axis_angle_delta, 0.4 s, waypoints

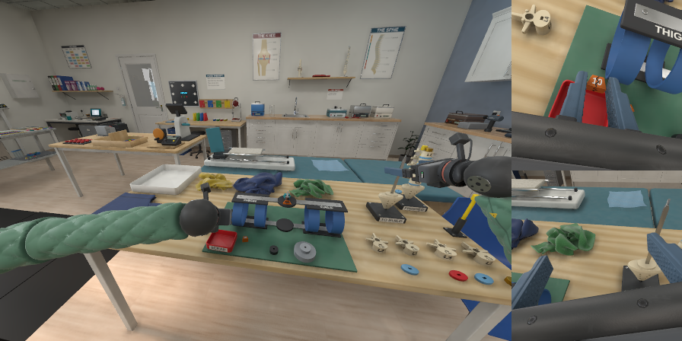R 522 -646 316, 93 -20 -29, -16 -97 17, 110. L 655 -34 139, 75 -25 -62, -32 -95 1, 23. Base. Camera 147 -26 536, 88 -24 -41, -26 -97 0

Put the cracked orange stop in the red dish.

right position: 0.1 -0.1 -0.1; rotation: 0.62 0.76 -0.22 0.2
left position: 0.0 0.5 -6.4; rotation: 0.06 0.07 1.00 1.0; gripper: 1.8
base: 0.0 0.0 0.0
